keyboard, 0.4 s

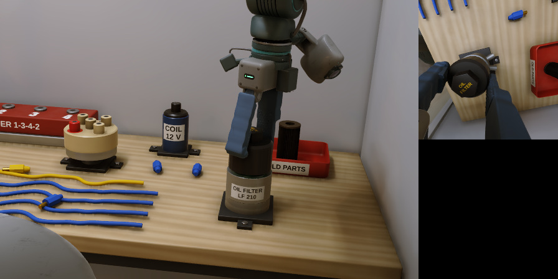R 105 315 893, -1 100 1, 60 0 80, 71. Camera 429, 1 33 94, 100 -4 0

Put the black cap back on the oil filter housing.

> d12 s23 e44 x10
